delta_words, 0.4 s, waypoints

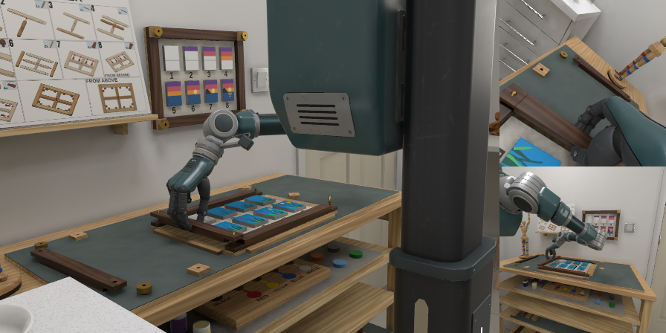R -135 304 960, -1 100 -1, -69 -1 -72, 22, tips 15 28 124, 24 65 125, 6 65 125, -10 38 58, -22 42 51. Base. Camera 357, -1 19 98, 100 4 0

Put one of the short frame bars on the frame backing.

R down 6 away 1 tipaway 1 ccw 1 close 15t504535485i497481493m500484492r500500500l501499501 B500501500
